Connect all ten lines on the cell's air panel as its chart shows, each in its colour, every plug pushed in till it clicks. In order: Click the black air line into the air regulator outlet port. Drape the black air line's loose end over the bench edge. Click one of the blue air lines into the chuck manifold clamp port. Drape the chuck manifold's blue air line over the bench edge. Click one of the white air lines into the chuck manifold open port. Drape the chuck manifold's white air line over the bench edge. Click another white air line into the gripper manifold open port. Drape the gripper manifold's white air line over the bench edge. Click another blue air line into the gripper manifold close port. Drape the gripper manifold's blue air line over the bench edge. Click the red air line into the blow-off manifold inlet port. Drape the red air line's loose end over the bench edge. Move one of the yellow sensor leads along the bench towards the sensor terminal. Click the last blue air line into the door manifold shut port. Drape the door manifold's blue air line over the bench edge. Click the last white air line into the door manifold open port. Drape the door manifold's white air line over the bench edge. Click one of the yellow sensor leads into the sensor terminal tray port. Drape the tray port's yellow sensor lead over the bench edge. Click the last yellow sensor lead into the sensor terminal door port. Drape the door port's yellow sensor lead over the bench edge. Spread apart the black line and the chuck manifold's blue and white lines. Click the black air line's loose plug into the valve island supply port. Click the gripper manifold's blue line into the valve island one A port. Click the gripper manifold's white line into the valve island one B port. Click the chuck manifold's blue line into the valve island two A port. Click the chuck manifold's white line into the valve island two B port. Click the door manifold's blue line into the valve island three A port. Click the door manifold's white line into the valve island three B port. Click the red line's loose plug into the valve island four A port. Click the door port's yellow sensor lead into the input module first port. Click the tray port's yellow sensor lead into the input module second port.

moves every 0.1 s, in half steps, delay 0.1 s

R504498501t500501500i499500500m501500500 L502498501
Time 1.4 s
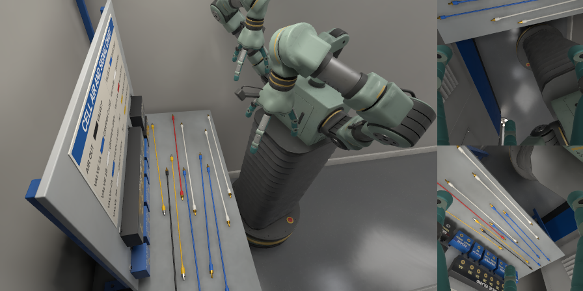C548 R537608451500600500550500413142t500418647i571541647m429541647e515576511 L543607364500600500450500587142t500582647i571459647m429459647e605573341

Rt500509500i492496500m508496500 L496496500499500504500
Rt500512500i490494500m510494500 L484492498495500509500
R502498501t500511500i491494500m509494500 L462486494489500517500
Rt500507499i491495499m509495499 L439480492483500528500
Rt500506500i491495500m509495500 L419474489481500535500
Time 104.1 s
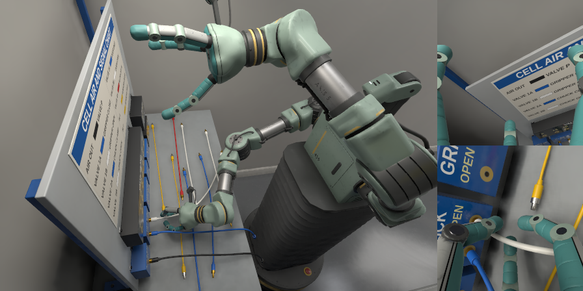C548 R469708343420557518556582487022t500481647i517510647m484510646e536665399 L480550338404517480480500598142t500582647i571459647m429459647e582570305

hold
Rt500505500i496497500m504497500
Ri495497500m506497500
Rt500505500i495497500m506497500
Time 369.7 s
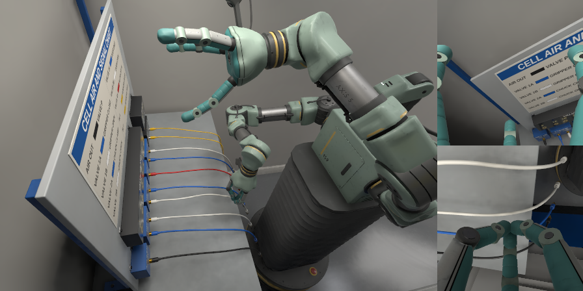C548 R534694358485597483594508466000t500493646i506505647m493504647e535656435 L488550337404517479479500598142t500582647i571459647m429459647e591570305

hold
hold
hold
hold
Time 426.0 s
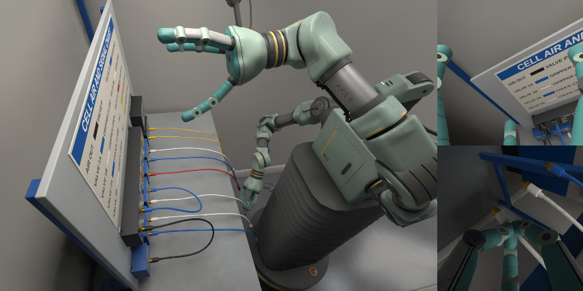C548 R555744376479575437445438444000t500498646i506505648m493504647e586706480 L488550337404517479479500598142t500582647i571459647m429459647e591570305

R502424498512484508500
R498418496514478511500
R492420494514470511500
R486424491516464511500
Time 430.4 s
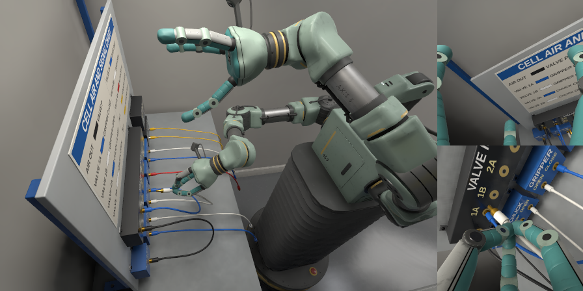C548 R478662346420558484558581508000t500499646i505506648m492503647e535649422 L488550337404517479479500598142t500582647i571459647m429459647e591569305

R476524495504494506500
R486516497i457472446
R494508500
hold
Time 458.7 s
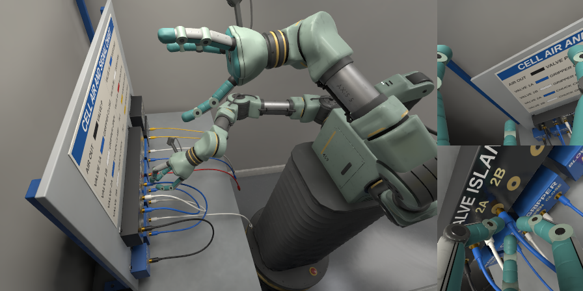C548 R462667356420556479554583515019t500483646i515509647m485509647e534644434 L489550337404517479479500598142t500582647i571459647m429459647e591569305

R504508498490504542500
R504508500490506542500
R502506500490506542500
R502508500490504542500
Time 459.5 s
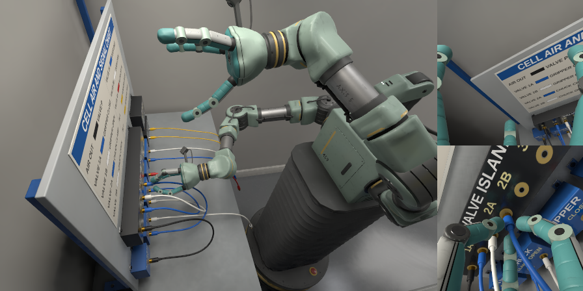C548 R462669356403514480514599503018t500483646i515509647m485509647e536660436 L488550337404517479479500598142t500582647i571459647m429459647e591569305

hold
Rt500504500i496498500m504497500
Ri495497500m505497500
Rt500505500i495497499m505497499
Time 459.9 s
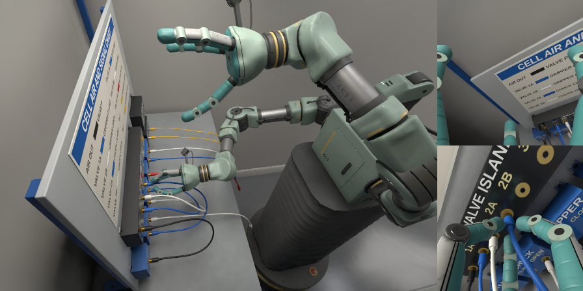C548 R462669356403512480512599503014t500485646i514508647m487508647e536660436 L488550337404517479479500598142t500582647i571459647m429459647e591569305

Rt500505500i495497499m505497499
Rt500505500i495497500m505497500
Rt500501500i499500500m501499500
Rt500515492i481489487m519489487
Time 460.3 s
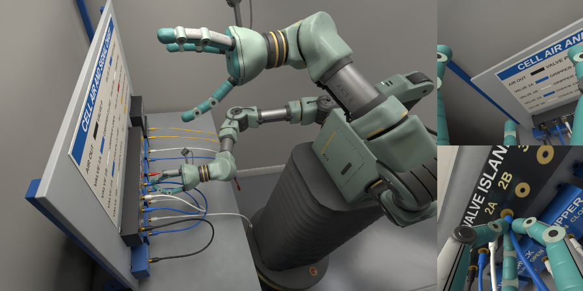C548 R462669356403512480512599503006t500490647i510506648m491506648e536660436 L488550337404517479479500598142t500582647i571459647m429459647e591569305

Rt500529480i465480468m535480468
Rt500536471i458476453m542476452
R500494500
R496492500
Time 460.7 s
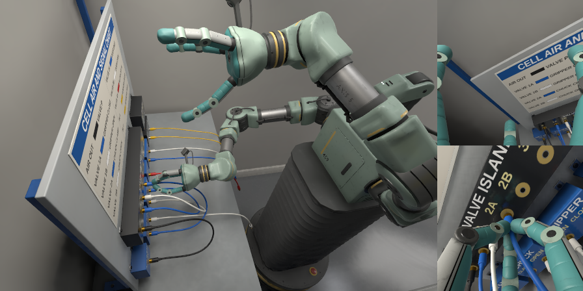C548 R462669356403512480512599503001t500493646i508503646m492505646e536660436 L488550337404517479479500598142t500582647i571459647m429459647e591569305

R492492500t500532474i461479458m540476457
R488492497i461479457m540476456
R484494497500500502500t500534472i460478454m541475453
R482494499
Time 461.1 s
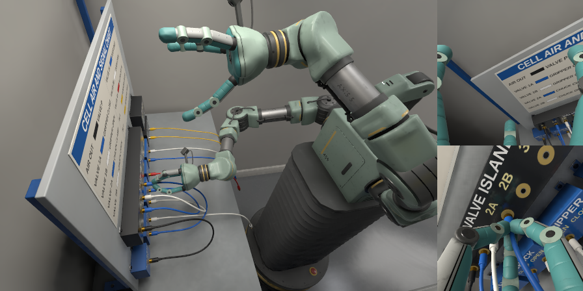C548 R461668356403513480513599503001t500493645i508503646m492506646e536660435 L489550337404517479479500598142t500582647i571459647m429459647e591569305

R480494499
R478494499
R474492499
R478494499
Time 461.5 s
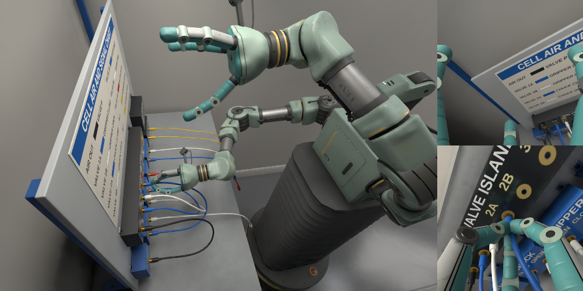C548 R460668355403513479512599503001t500493645i508503646m492506646e536659435 L489550337404517479479500598142t500582647i571459647m429459647e591570305

hold
hold
hold
hold
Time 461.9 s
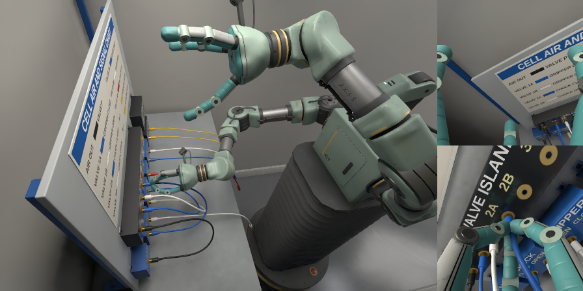C548 R460668355403513479513599503001t500493645i508503646m492506646e536659435 L489550337404517479479500598142t500582647i571459647m429459647e591570305

hold
R486496499
R494500500t500533473i460478456m541475455
R498500500t500524482i468483470m533480469
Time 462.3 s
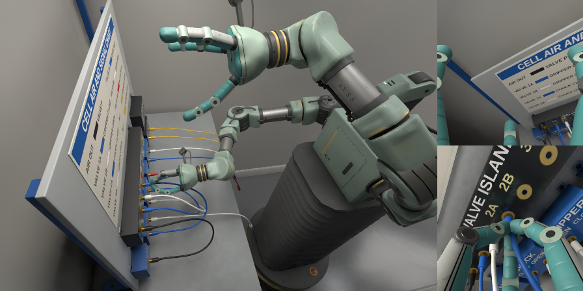C548 R460668355403513479512599503001t500493645i508503646m492506646e536659435 L489550337404517479479500598142t500582647i571459647m429459647e590570305

R500502500t500505495i489495491m512492491
Rt500490501i506505500m494503500
R502500500t500489501i509508501m491505500
Rt500488502i509509502m490506501
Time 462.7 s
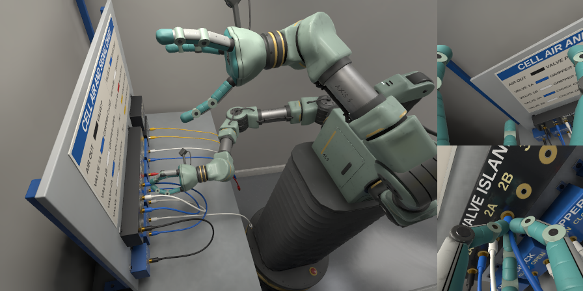C548 R460669355403512480512599502012t500485646i512506645m488507645e536660435 L488550337404518479479500598142t500582647i571459647m429459647e591569305

Ri506505501m494504501
Rt500499501i502501501m499501501
Rt500502500i499499500
hold
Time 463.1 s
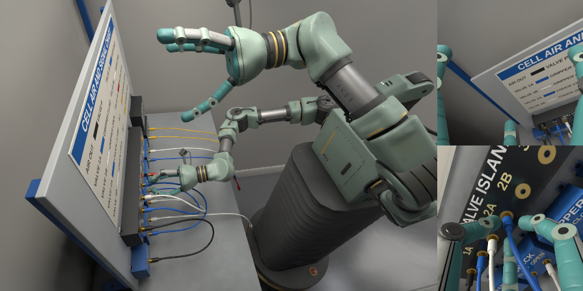C548 R460669355403512480512599503024t500480647i517510647m483510647e536660435 L488550337404517479479500598142t500582647i571459647m429459647e591569305

R504496500t500499500i501500500m499500500
R506492500
R510484502
R516472503
R522460505498500498500
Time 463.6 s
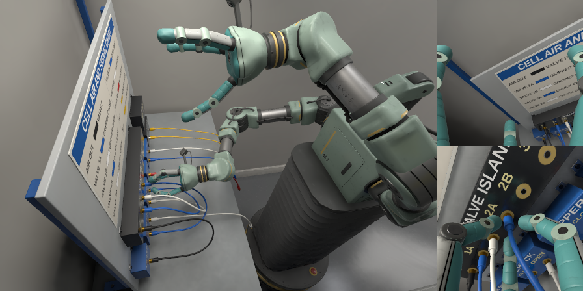C548 R461668356403512480512599503026t500479647i518510647m482510647e536660436 L488550337404517479479500598142t500582647i571459647m429459647e591569305

R530450505496500494500
R536446508493498488500
R538448508487498477500
R540452510481498469500
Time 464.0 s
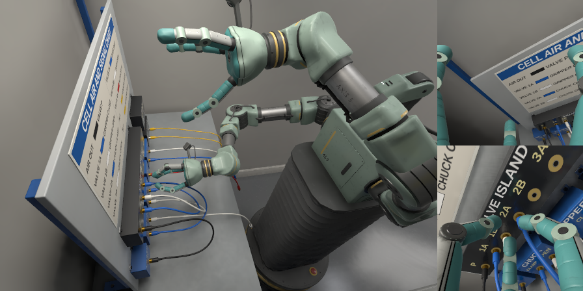C548 R465660357404516479516599500026t500479647i518510647m482510647e536656438 L488550337404517479479500598142t500582647i571459647m429459647e591569305

R542454508480498463500
R542456510478498461500
R542458510476498459500
R542460510476498459500e495460514
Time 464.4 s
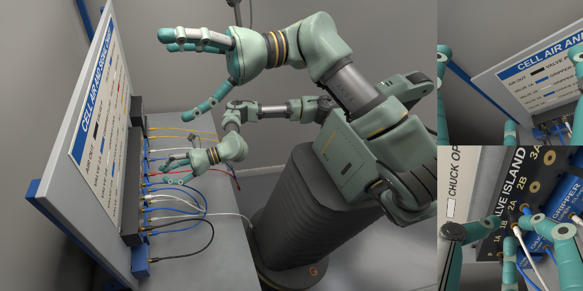C548 R472653358409533475537592488026t500479647i518510647m482510647e535651440 L488550337404517479479500598142t500582647i571459647m429459647e591569305

R544468510476502461500
R546474510478506463500
R550488510479514465500
R554496510479522467500
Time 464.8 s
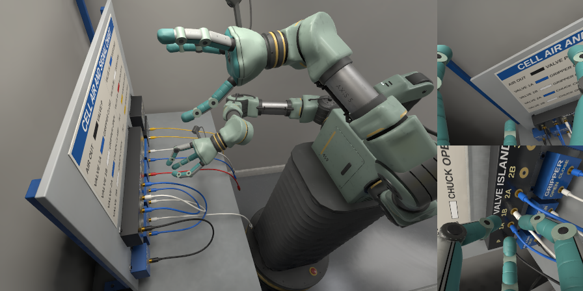C548 R480649360418549470557578475026t500479647i518510647m482510647e534645442 L488550337404517479479500598142t500582647i571459647m429459647e591570305

R558508510481528467500
R560512511483532469500
R560514511485534469500
R560516511485536469500
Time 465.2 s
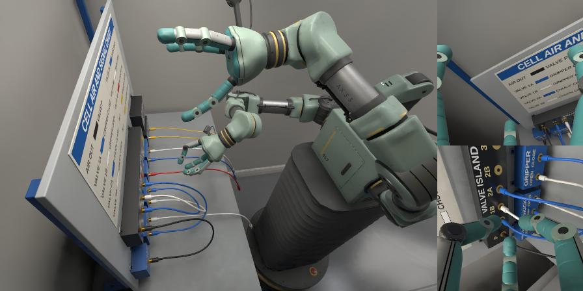C548 R489651362425561476565563456026t500479647i518510647m482510647e534641440 L488550337404517479479500598142t500582647i571459647m429459647e591570305

R560516513485536469500
R560516513483536469500
R560516513483536469500
R560516513483536469500
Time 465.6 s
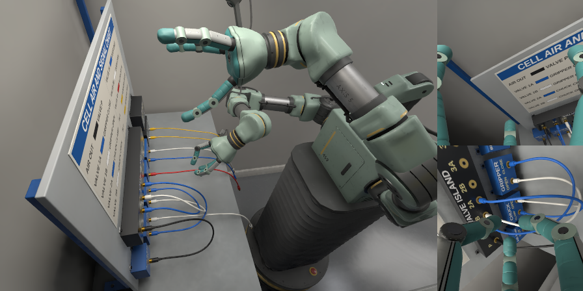C548 R499655364432572485563546438026t500479647i518510647m482510647e534632439 L488550337404517479479500598142t500582647i571459647m429459647e591570305

R560516513485534469500
R560516513485534469500
R557516514483534469500
R557516514483534469500
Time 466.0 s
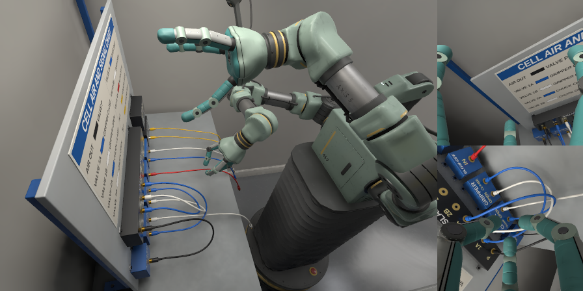C548 R510658367444582491555529422026t500479647i518510647m482510647e535624440 L488550337404517479479500598142t500582647i571459647m429459647e591570305

R558518512483534469500
R560522511483534469500e502494508
R558532508481534471500
R558544506479534473500
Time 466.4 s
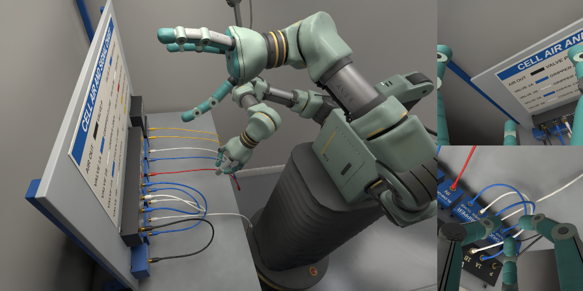C548 R520662369458590492541511409026t500479647i518510647m482510647e536621442 L488550337404517479479500598142t500582647i571459647m429459647e591569305

R556560502477534475500
R556570498475534477500
R556580494475534479500
R556584492473534479500e495582518
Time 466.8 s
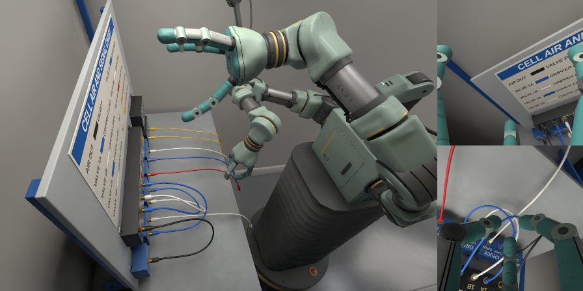C548 R530673369469594486522493403026t500479647i518510647m482510647e535628445 L488550337404517479479500598142t500582647i571459647m429459647e591569305

R556584492473534481500e499590518
R556584492473534481500
R556586494473534481500
R556586494473534479500
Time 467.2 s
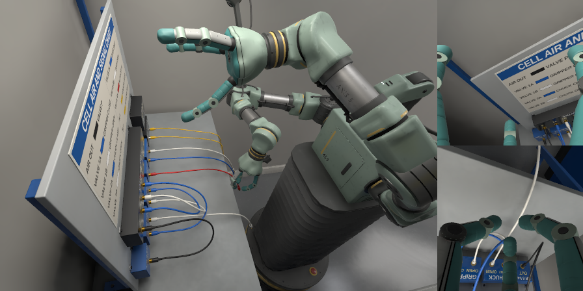C548 R539688367476594477499476403026t500479647i518510647m482510647e535643448 L488550337404518479479500598142t500582647i571459647m429459647e591570305

R556586494473534479500
R556586492473534481500e525612525
R556586494473534481500e535620527
R556586492473534481500
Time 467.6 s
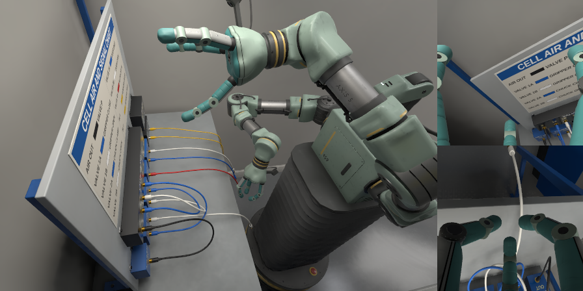C548 R548704366482592466476462411026t500479647i518510647m482510647e539661452 L488550337404517479479500598142t500582647i571459647m429459647e591569305

R550586492473532483500
R542586492471530485500
R532584491470526489500
R524584491468522491500
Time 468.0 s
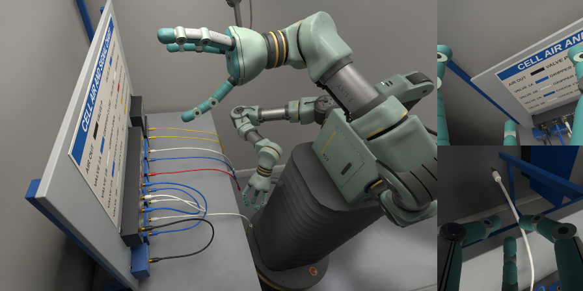C548 R557719364484587454455452425026t500479647i518510647m482510647e549682458 L488550337404517479479500598142t500582647i571459647m429459647e591570305

R516576491470518493500
R510566492474516495500
R506548494482512497500
R504532496488508499500
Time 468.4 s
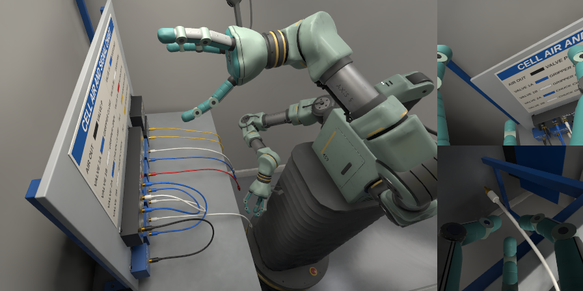C548 R559732362482579442445443439026t500479647i518510647m482510647e562696466 L488550337404517479479500598142t500582647i571459647m429459647e591570305

R504516498
hold
hold
hold
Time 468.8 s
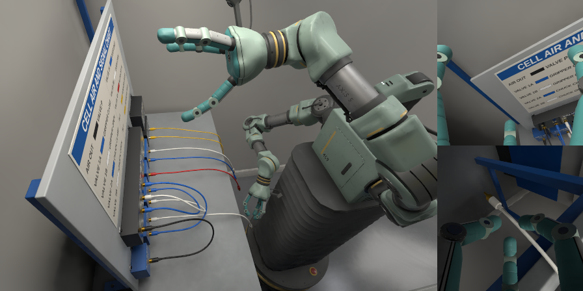C548 R559735362480577439444441443026t500479647i518510647m482510647e565698467 L488550337404517479479500598142t500582647i571459647m429459647e591570305

hold
R502504496
R502512492
R501524486498500502500
R501534484
R501540482
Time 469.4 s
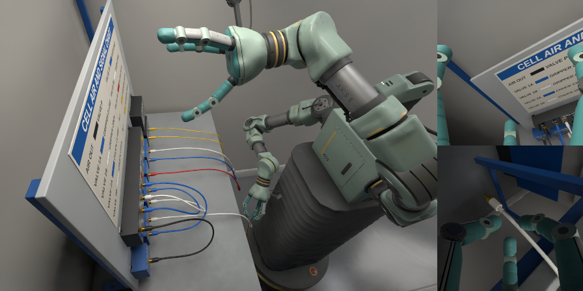C548 R559738361480577439444440443026t500479647i518510647m482510647e566700466 L488550337404517479479500598142t500582647i571459647m429459647e591570305

R501540482500498504500
R501532484
R501524488
hold
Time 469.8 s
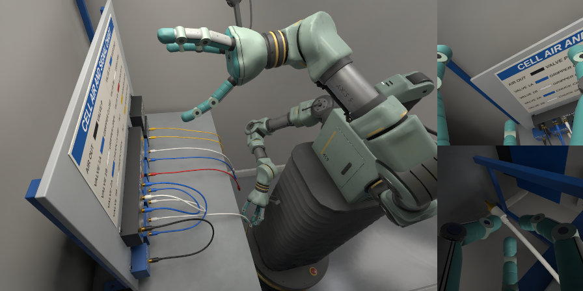C548 R559745358479576439445439443026t500479647i518510647m482510647e568703464 L488550337404517479479500598142t500582647i571459647m429459647e591570305

hold
hold
R502498500t500505500i496498500m504498500
Rt500506500i495498500m505498500
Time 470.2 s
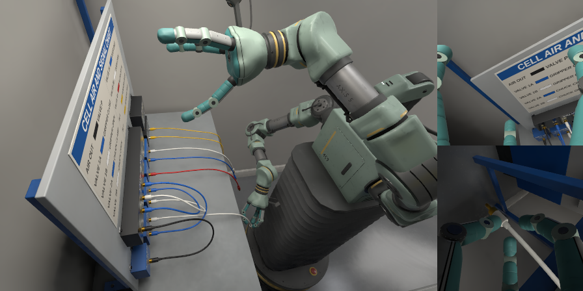C548 R559746357479576439445439443024t500480647i518510647m483510647e569703463 L488550337404517479479500598142t500582647i571459647m429459647e591570305

Rt500506500i495497500m505498500
Rt500506500i495497500m505497500
Rt500506500i495497500m505497500
Rt500506500i495497500m505497500
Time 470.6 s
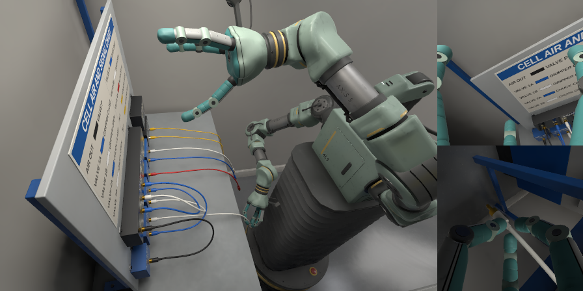C548 R559746357479576439445439443009t500488647i511507647m489507647e569703463 L488550337404517479479500598142t500582647i571459647m429459647e591570305

Rt500506500i495497500m505497500
Rt500506499i494497499m506497499
Rt500506500i493496499m507496499
Rt500506499i492496498m508496498
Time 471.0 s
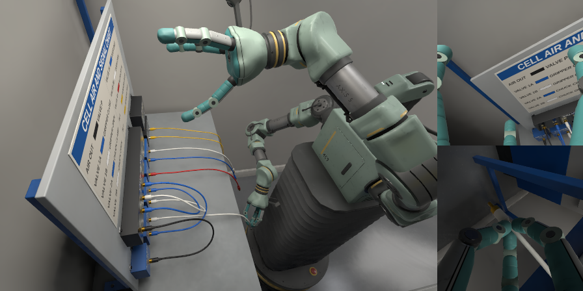C548 R559746357479576439445439443002t500494648i510505649m491505649e569703463 L488550337404517479479500598142t500582647i571459647m429459647e591570305

Rt500508496i487493493m512493493
Rt500524484i469482475m531482475
Rt500534472i457476454m543476454
Rt500537468i455475447m545475447
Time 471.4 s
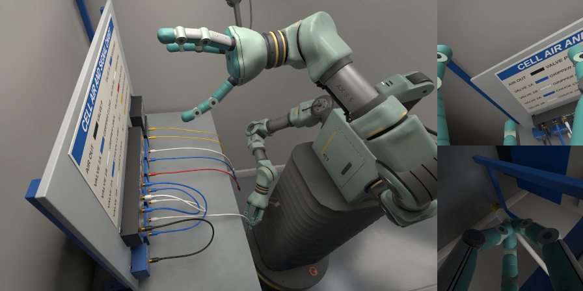C548 R559746357479576439445439443000t500497646i507504648m494503648e569703463 L488550337404517479479500598142t500582647i571459647m429459647e591570305

hold
hold
R500498498t500535469
hold
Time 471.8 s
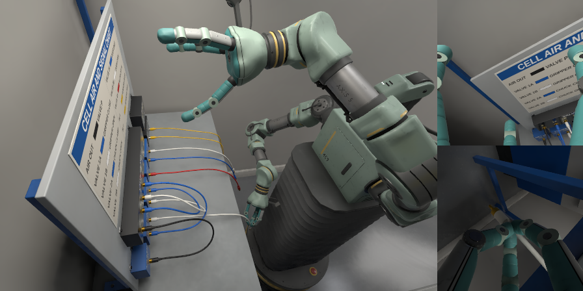C548 R559746357479576439445439443000t500498646i507505648m493504648e569703463 L488550337404517479479500598142t500582647i571459647m429459647e591570305

R500498498
hold
hold
R502488500
R504478500502498502500
